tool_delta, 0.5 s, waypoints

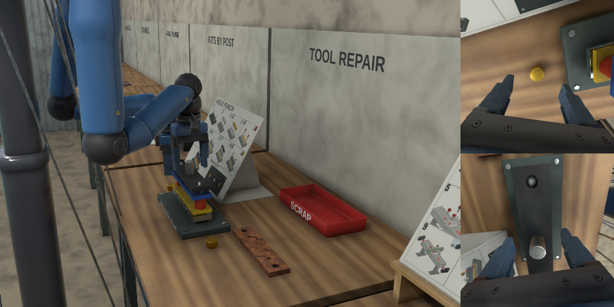R -116 408 1218, 0 100 0, -89 0 -45, 74. L -201 487 1422, 0 100 0, -7 0 -100, 74. Base. Camera 569, 0 29 96, 100 0 0

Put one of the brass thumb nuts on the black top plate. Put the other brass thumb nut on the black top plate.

R635516492500500438500 L500500500 B500500500
